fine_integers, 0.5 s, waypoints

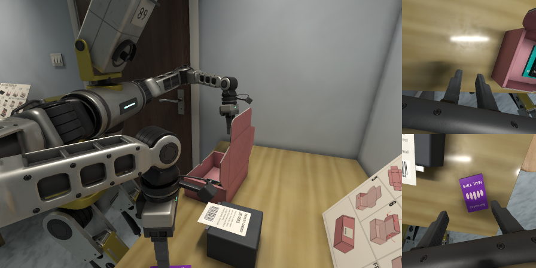R 305 -300 96, 1 1 -100, 13 -99 -1, 75. L 442 276 137, 9 -18 -98, -35 -93 14, 24. Base. Camera 411 -591 436, -12 93 -34, 99 12 -1
30548,-30028,9571,-31243,-2103,-124,7476,44160,27622,13698,29291,-5249,1764,2430,0,0,0

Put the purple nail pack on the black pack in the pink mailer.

30483,-31135,5975,-31326,-2312,-1,7776,44188,27642,13670,29303,-5248,1752,2430,-5,15,5
